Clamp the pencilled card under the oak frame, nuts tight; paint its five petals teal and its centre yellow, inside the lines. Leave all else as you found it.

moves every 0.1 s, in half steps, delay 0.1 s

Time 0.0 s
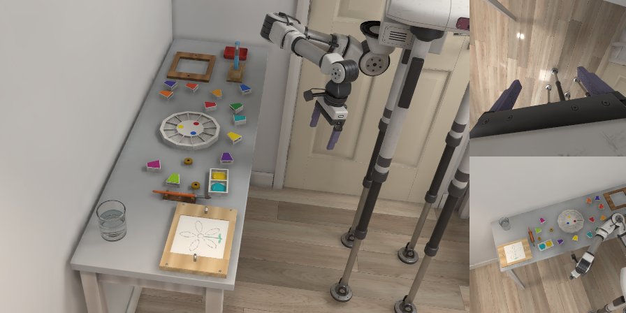C539 R581746579486599497468499595110e546695660

hold
B500501500
B501505498
B503510496
B504516495
B505520494
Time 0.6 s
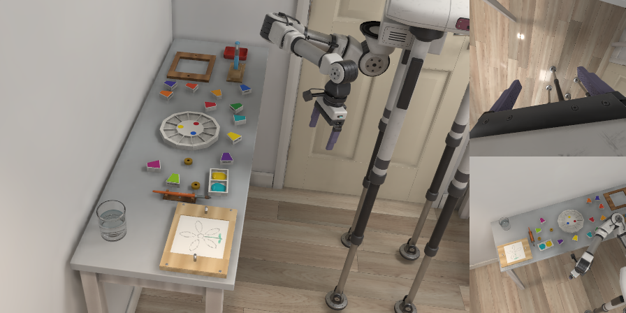C539 R580746578486599497469499595110e545695660

B506525492
B508529490
B509532488
B509535488
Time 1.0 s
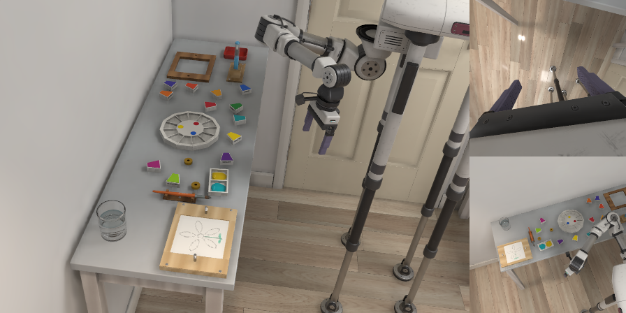C539 R573746571486599497471499596110e540695654

B510538487
B510540486
B511542485
B511543485
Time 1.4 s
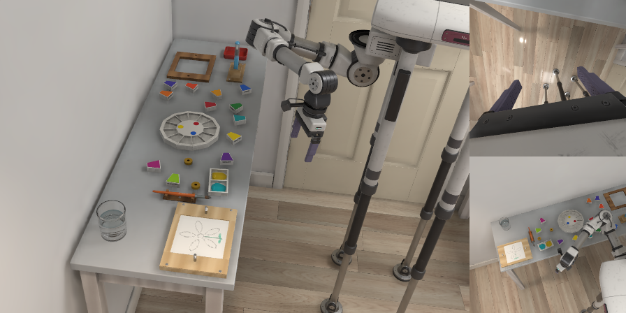C539 R562746562486599498475499597110e532695645

B512543485
B511543486
B511542486
B511541486
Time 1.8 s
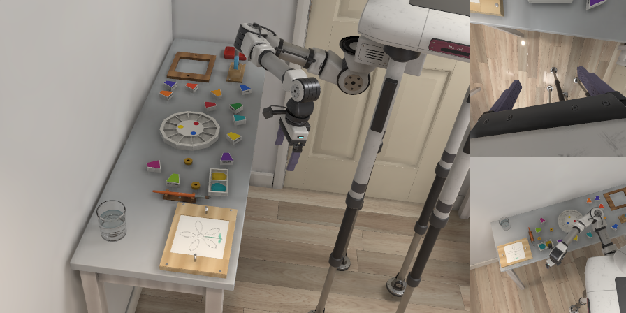C539 R548746551486599498479499598110e522695636

B510539486
B509536487
B509533489
B508530490
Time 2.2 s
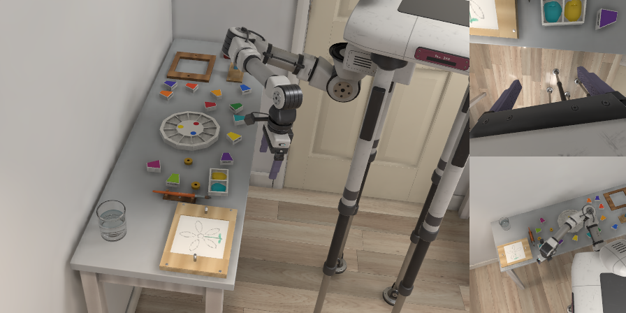C539 R536746542486599499483499599110e513695628

B507526491
B505521493
B504516495
B503512496
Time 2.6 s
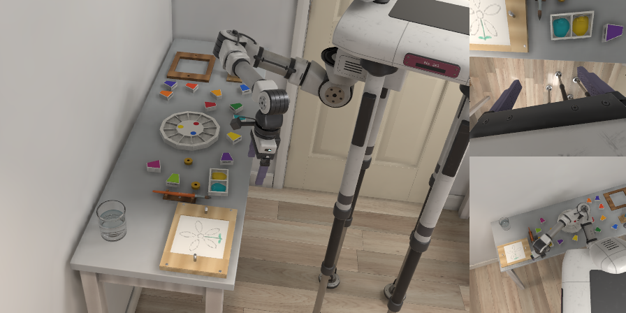C539 R527746536486599499486499599110e506695623

B502507497
hold
hold
hold
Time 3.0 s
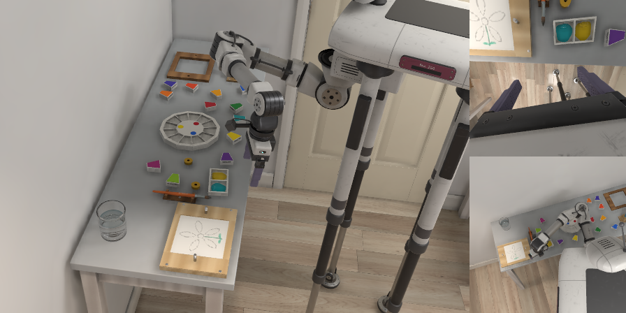C539 R524746535486599499487499599110e505695621

R500492500e500492500
R500478500e500476500
R500462500e500462500
R500452500e500454500
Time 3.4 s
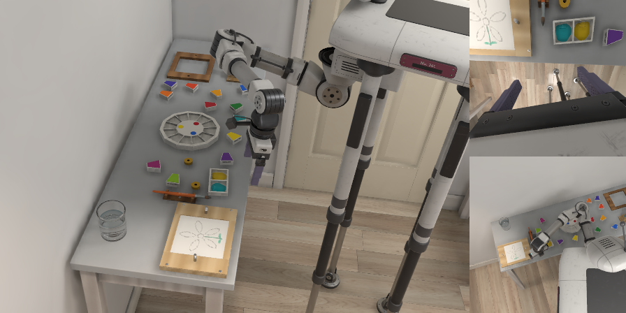C539 R524744535486599499486499599110e505692621

R500452500e500454500
R500460500e500456500
R500474500e500470500
hold
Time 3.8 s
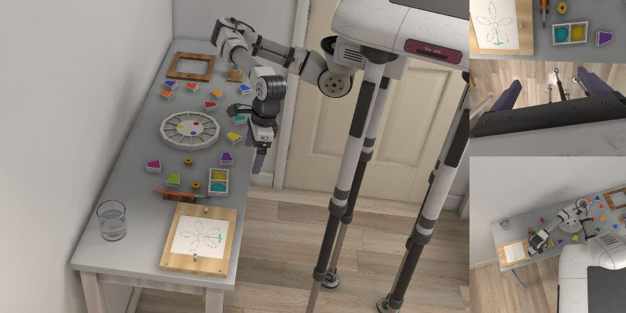C539 R524734535486599499486499599110e505683621

hold
hold
hold
R491500507500504500496
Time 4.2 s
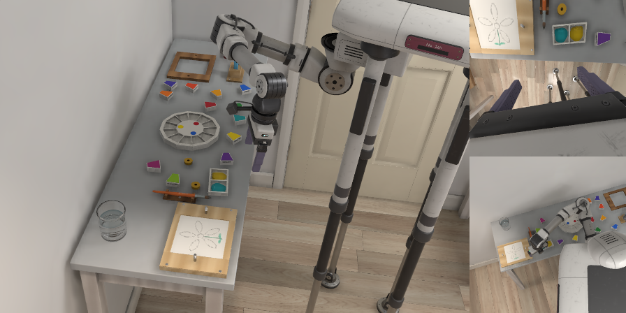C539 R524733535486599499486499599110e505681621

R480502517500508502484
R462504531501514504500
R446504546501520504468
R429506560501528506500
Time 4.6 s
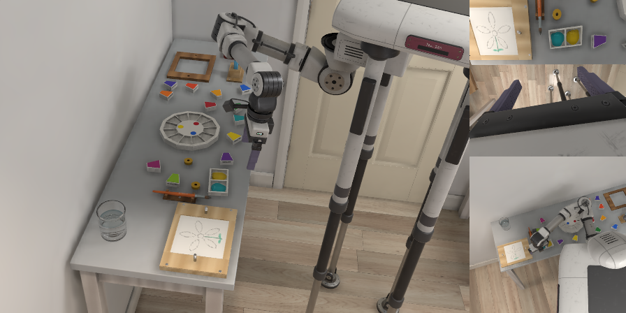C539 R520733538484599500492498600110e506681626

R419508570499532508466e522508572
R417508576501534508500e524510571
R420508577501532508489
R424510581501532508500
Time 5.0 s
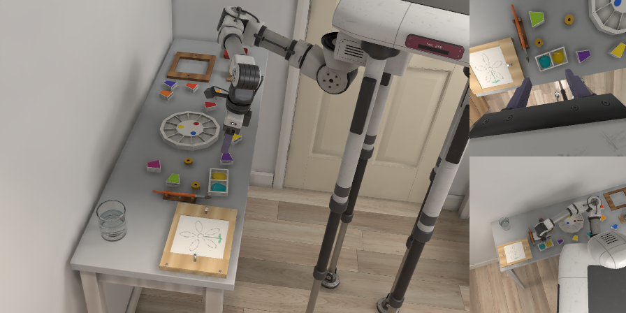C539 R504735553480598504515499599066e510682641

R427512585503532508500
R431512588503530508500
R433512590503528508500
R438512593503530506500
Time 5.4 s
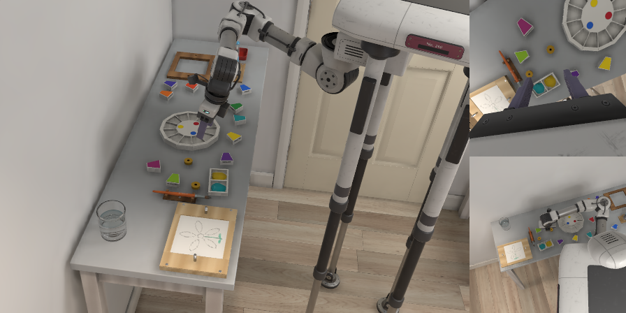C539 R488737571477597511537499593060e517683654

R444512596503530506500e534510546
R449512598503528508500e536512546
R453512601505528505500
R459512602505528505500
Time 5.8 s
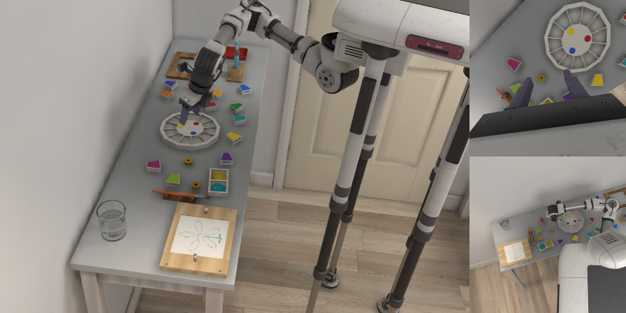C539 R475740591476595518557499582060e525685665

R464514604505526505500
R468514607505526505500
R472512609505526505500
R478512608505526505500
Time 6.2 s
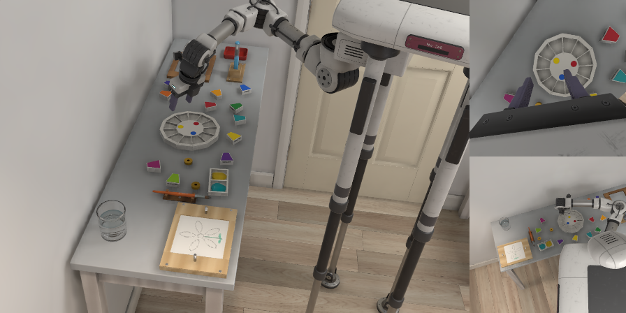C539 R467743614477594525572499569060e534686673

R483514609505526503500
R489514611505524503500
R493512612505524503500
R499514611506524503500
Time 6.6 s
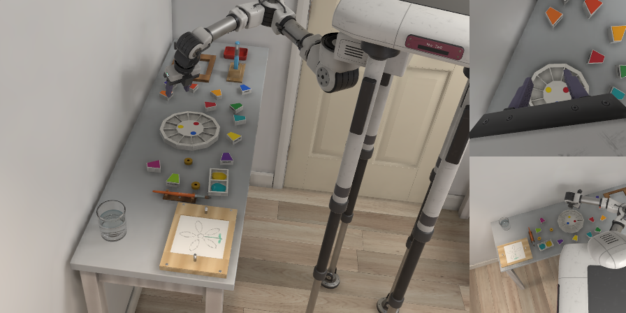C539 R463745638480592532584499554060e542687680

R503514611506524503500
R507514610506524503500
R511512612504524501500
R515512609504522501500
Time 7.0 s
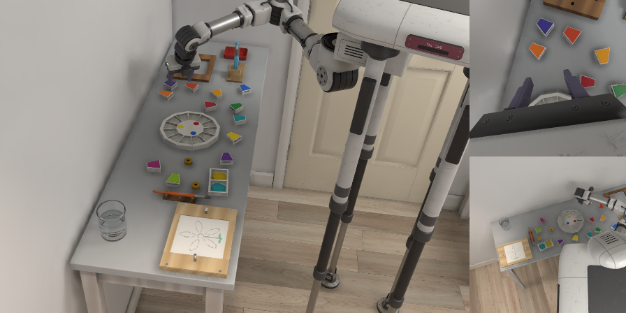C539 R463748662484591539592499538060e551688685

R521514608506522501500
R527516607506522501500
R531516607506522503500
R535516606504522501500
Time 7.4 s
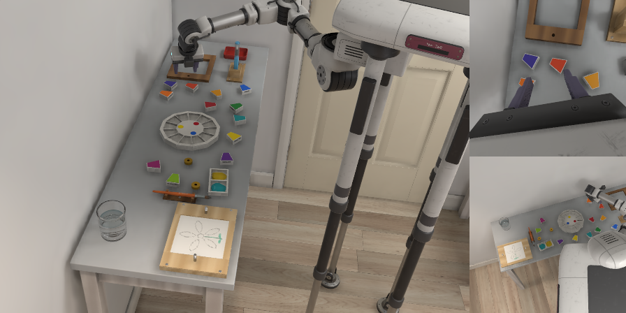C539 R468752686491589545598499522060e559689689

R538514604504522501500
R540516604506522501500
R544516601506520501500
R544516601506520499500
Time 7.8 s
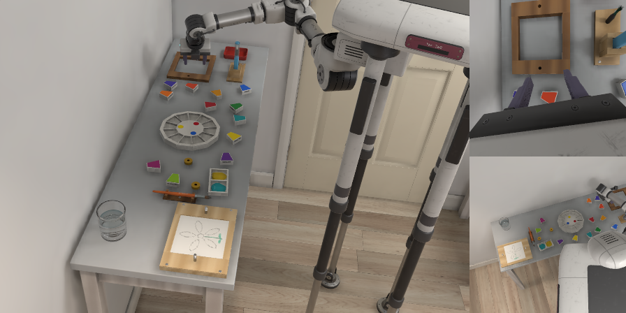C539 R476755708498587549600500505060e567691692

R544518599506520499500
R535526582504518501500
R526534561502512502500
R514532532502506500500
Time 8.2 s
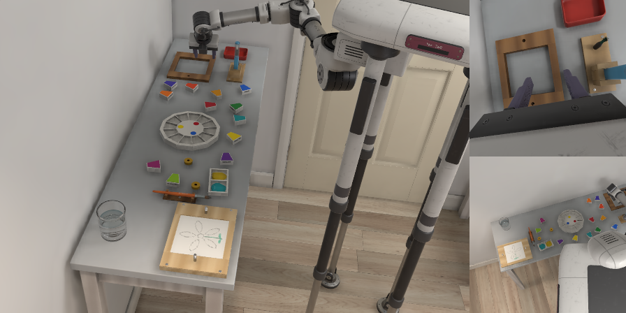C539 R485759729505586551600500491060e571694693

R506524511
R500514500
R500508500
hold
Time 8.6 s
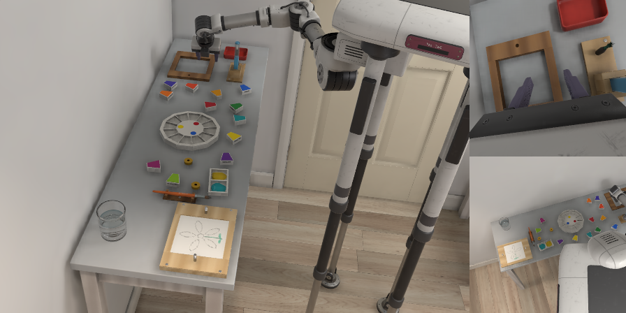C539 R487765733506585552599500488060e572697693

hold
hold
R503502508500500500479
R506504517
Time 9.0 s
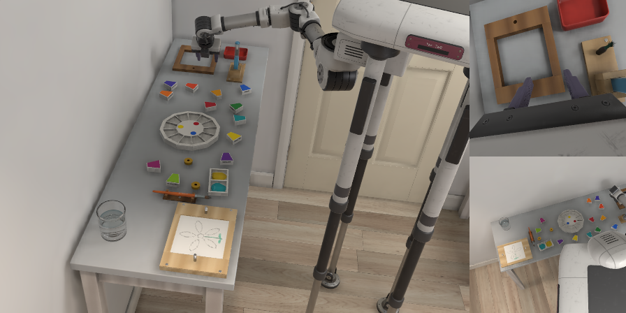C539 R487765733506585552599500488060e572697693

R512510533
R516514546
R519516552502498502500
R519516552
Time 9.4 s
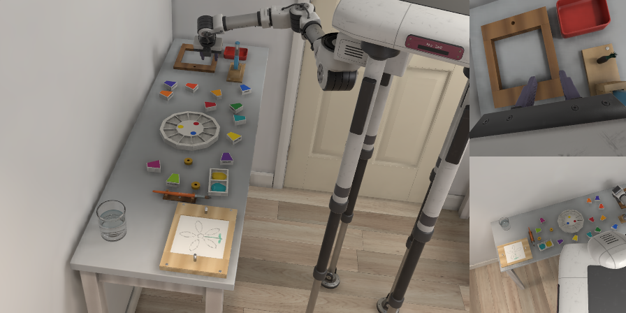C539 R489767740506585552599500488039e573699694

R516522542
R510530529500498500500
R506530513
R501522504
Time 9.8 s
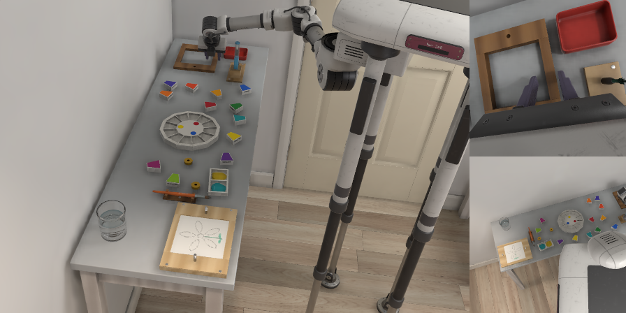C539 R492772749505585553599500490039e575702694

R500512500
hold
hold
R500500498500500500460
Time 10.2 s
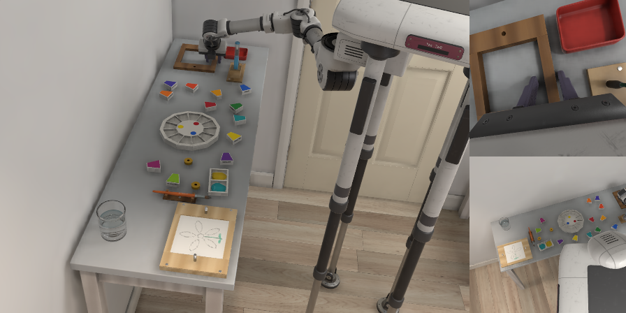C539 R493775749505585553599500490039e575704694

hold
hold
hold
hold
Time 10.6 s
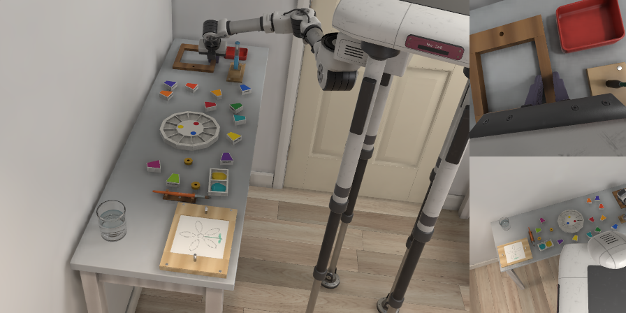C539 R493775749505585553599500490020e575704694

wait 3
R500490500
R499476496
R498454484
R495440466500498500500
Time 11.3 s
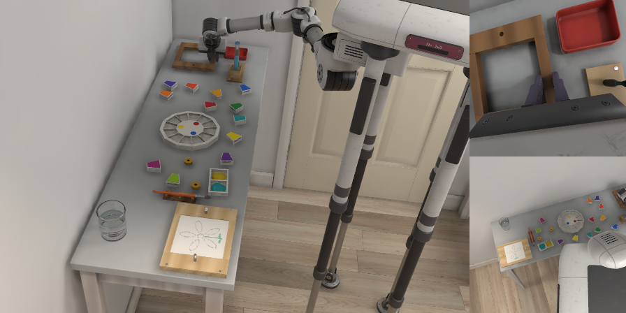C539 R493772748505585553599500490020e575702694

R491448437500496500500
R488466409500494500500
R484478393500490500500
R485482391500490500500
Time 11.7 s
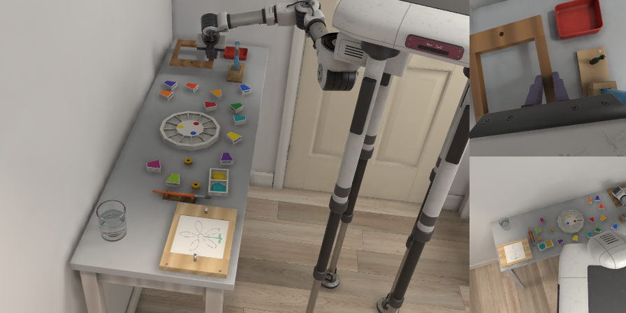C539 R490762733503585553600500494020e577696694

R485484391500486500500
R485486391500480500500
R485488389498474500500
R485490389498470502500
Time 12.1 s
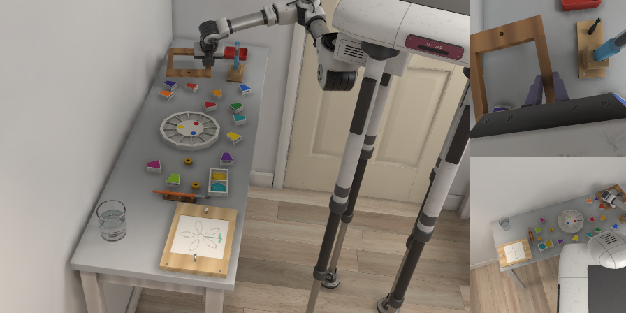C539 R487759710497584553600500507020e577692694

R486490395500464502500
R487492401500462500500
R485492407498462500500
R486494409498462500500
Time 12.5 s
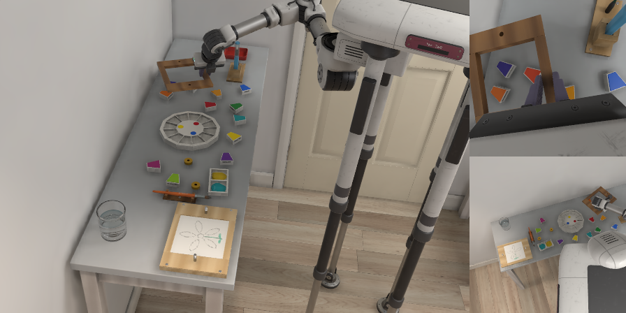C539 R484757688483585551595500533020e576689693

R488494411500462500500
R486494411500462502500
R486494411498462502500
R486494409498462500500
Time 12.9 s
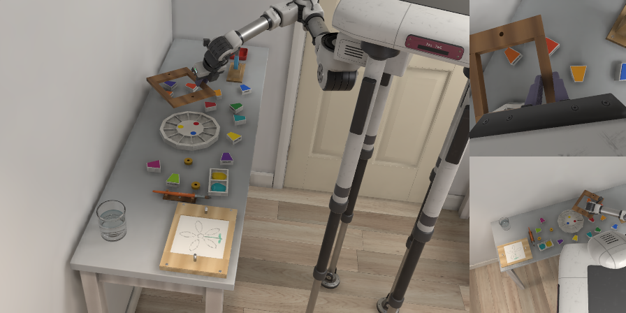C539 R481756669469584544581500558020e574688693

R484494409500464500500
R484496409500464500500
R482496410498462500500
R482496410498462502500
